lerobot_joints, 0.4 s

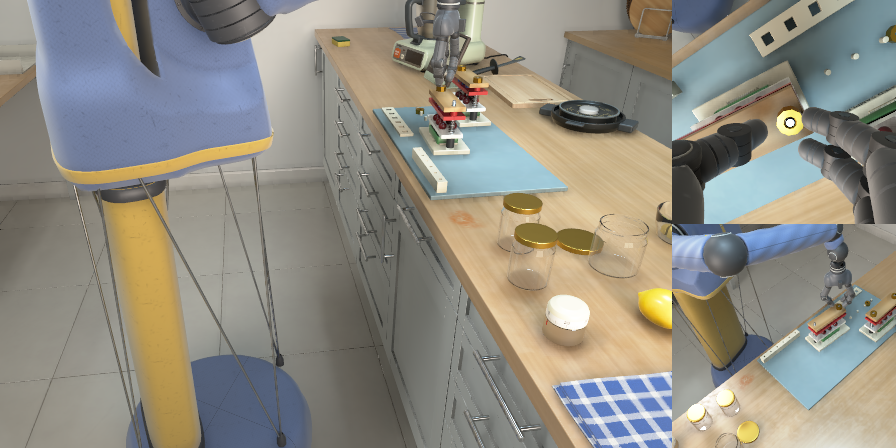R joints 114 14 -113 101 -69 19 136, 734 47 1106, 1 0 -100, 77 64 0, 28, tips 0 -26 177, 15 25 178, -15 24 178. Torso joints 776. Base. Camera -206 -1273 1518, 37 79 -48, 91 -42 0
{"j1.pos": 114.0, "j2.pos": 14.1, "j3.pos": -113.0, "j4.pos": 101.4, "j5.pos": -69.1, "j6.pos": 18.8, "j7.pos": 136.4, "grip.pos": 18, "thumb_x.pos": 0.0, "thumb_y.pos": -26.0, "thumb_z.pos": 176.7, "index_x.pos": 15.2, "index_y.pos": 24.6, "index_z.pos": 178.2, "middle_x.pos": -15.2, "middle_y.pos": 24.3, "middle_z.pos": 178.1, "t1.pos": 776.4, "forward.pos": 0.0, "left.pos": 0.0, "turn_left.pos": 0.0}

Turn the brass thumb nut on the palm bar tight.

{"j1.pos": 117.1, "j2.pos": 12.6, "j3.pos": -117.7, "j4.pos": 101.7, "j5.pos": -64.1, "j6.pos": 21.0, "j7.pos": 98.3, "grip.pos": 19, "thumb_x.pos": 0.0, "thumb_y.pos": -26.0, "thumb_z.pos": 176.8, "index_x.pos": 15.2, "index_y.pos": 25.4, "index_z.pos": 178.3, "middle_x.pos": -15.2, "middle_y.pos": 25.4, "middle_z.pos": 178.4, "t1.pos": 777.0, "forward.pos": -0.1, "left.pos": 0.0, "turn_left.pos": 0.0}
